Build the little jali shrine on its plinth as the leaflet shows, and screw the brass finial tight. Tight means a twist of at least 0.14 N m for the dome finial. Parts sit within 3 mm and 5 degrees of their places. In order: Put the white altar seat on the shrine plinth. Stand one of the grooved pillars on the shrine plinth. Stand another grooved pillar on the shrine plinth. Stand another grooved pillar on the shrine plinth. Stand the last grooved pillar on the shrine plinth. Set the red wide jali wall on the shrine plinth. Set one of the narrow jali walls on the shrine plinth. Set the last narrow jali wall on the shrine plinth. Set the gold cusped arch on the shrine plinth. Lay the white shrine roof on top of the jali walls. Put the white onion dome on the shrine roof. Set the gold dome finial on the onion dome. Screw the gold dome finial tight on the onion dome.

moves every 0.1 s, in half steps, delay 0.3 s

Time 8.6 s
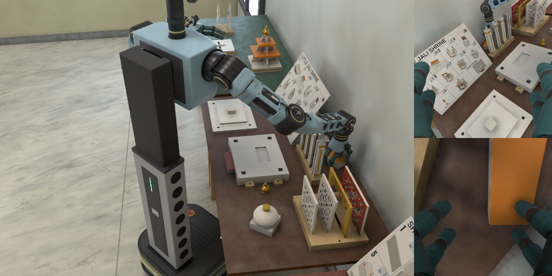C538 R630794580503600502584497554065t519460631i519542629m481540631r481460631e567712545 L501700683576539449437527427112t519566631i519434631m481434631r481566631e409724677

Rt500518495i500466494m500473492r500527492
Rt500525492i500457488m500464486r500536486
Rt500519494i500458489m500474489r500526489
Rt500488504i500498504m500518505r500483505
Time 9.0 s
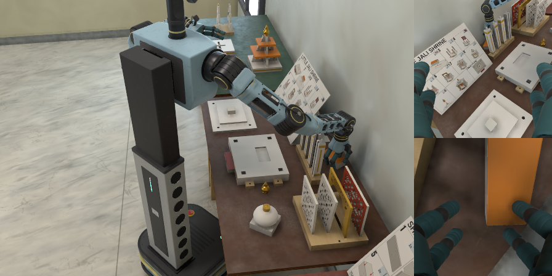C538 R631794580504600504584495554051t519471631i519538629m481527630r481472631e567712544 L502700683576539449437527427112t519566631i519434631m481434631r481566631e409724677

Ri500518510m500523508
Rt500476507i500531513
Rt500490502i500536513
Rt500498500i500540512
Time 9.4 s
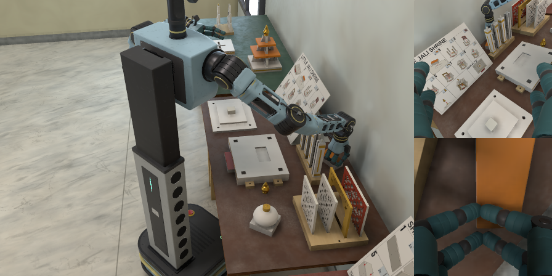C538 R630795580501600502584498554004t519484628i519504621m481512626r481488626e568712546 L502700683576539449437527427112t519566631i519434631m481434631r481566631e409724677

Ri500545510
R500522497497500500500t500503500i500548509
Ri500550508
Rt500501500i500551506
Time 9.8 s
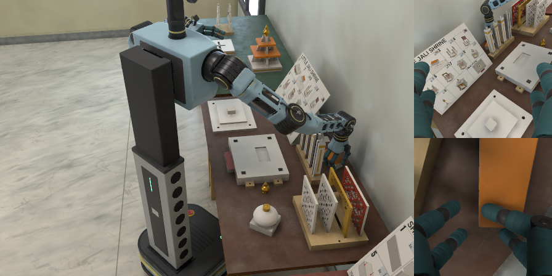C538 R630794580500600501584499554021t519469631i519507623m481528631r481472631e568712546 L501700683576539449437527427112t519566631i519434631m481434631r481566631e409724677

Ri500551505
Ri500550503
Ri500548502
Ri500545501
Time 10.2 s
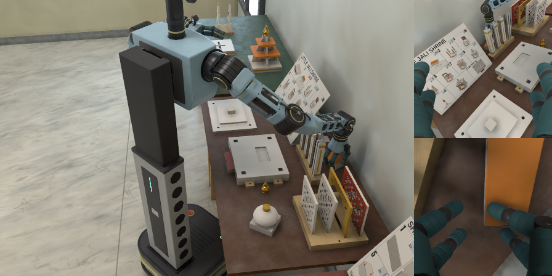C538 R629794579501600502584498555027t519472631i519515626m481528631r481472631e568712545 L501700683576539449437527427112t519566631i519434631m481434631r481566631e409724677

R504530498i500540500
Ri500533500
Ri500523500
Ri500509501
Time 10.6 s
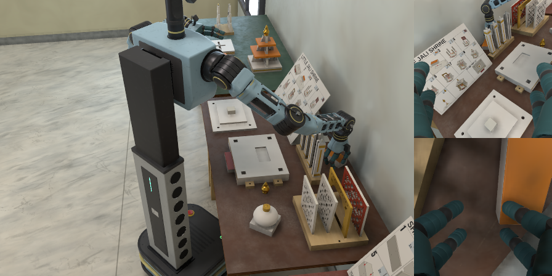C538 R630793580502600503584497555047t519472631i519535629m481528631r481472631e567712544 L501700683576539449437527427112t519566631i519434631m481434631r481566631e409724677

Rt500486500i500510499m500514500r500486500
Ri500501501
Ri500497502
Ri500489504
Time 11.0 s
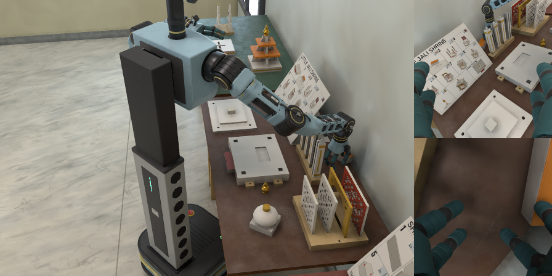C538 R630795580503600503584495555076t519471631i519564627m481528631r481472631e567712544 L502700683576539449437527427112t519566631i519434631m481434631r481566631e409724677

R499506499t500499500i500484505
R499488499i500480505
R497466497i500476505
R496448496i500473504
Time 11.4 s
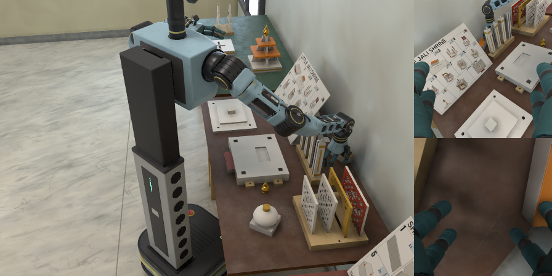C538 R630795580504600503584495555092t519458631i519566627m481541631r481459631e567712544 L502700683576539449437527427112t519566631i519434631m481434631r481566631e409724677

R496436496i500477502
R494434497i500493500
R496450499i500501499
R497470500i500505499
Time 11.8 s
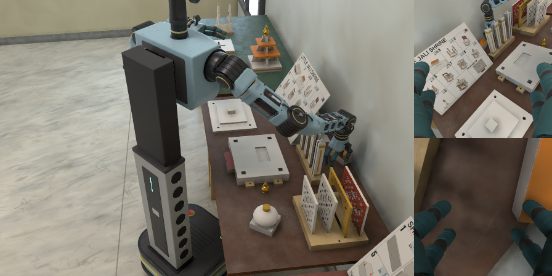C538 R631790580501600501584499554069t519458631i519543632m481542631r481458631e568710541 L503700683576540449437527427112t519566631i519434631m481434631r481566631e409724677

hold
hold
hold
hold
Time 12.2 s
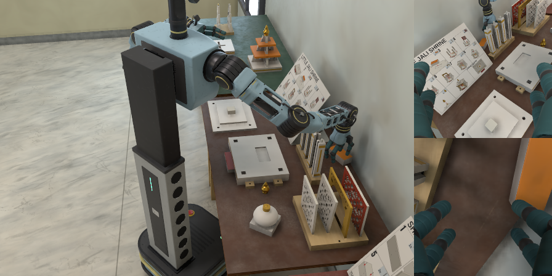C538 R630783580500600500584500554067t519458631i519541631m481542631r481458631e568708538 L503700683576540449437527427112t519566631i519434631m481434631r481566631e409724677

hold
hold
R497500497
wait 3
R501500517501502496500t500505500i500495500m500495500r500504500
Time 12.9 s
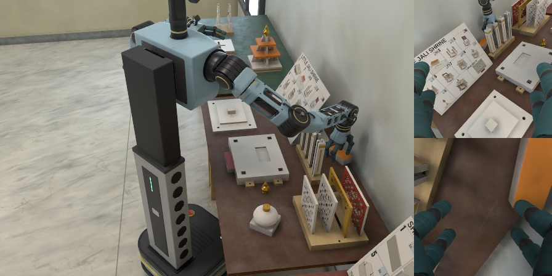C538 R630782580500600500584500554068t519458631i519542631m481542631r481458631e568708538 L503700683576540449437527427112t519566631i519434631m481434631r481566631e409724677

R506500538505504491500
R512502562508508488500t500501500i500499500m500499500r500501500
R517502577509510484500t500506499i500491499m500491499r500510499
R518504584510510482500t500501500i500499500m500499500r500501500
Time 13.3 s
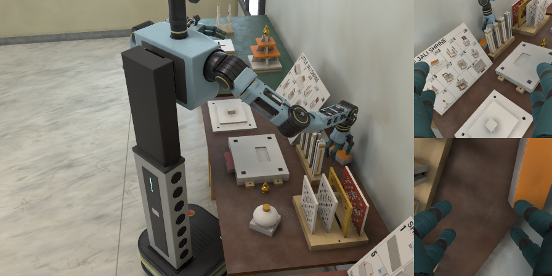C538 R631783582502600501584498554062t519461631i519539631m481539631r481461631e568709539 L503700683576540449437527427112t519566631i519434631m481434631r481566631e409724677

R518504584512510481500t500506499i500491499m500491499r500509499
R515502573510510482500t500499500i500502500m500502500r500498500
R511500559508508485500
R506500538r500496501
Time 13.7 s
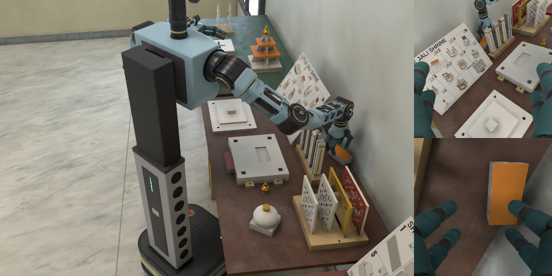C538 R634783595510599506587488548054t519464631i519535631m481535631r481465631e568711546 L503700683576540449437527427112t519566631i519434631m481434631r481566631e409724677

hold
hold
R499500501501500499500
hold
